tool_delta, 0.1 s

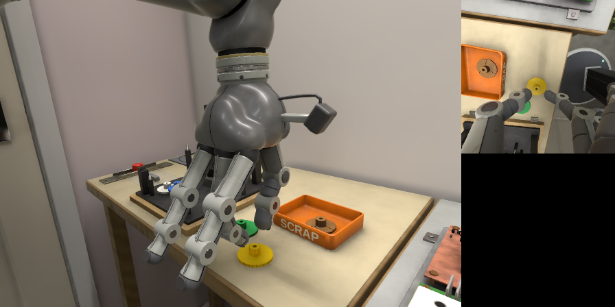R 15 176 317, 0 100 0, -68 0 -73, 24, tips 0 -25 176, 30 124 157, 0 22 178, -30 123 159. Camera 1028, -2 25 97, 100 7 0

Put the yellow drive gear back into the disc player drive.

R500500509500500500510t500495500i500500500m500505500r500503498
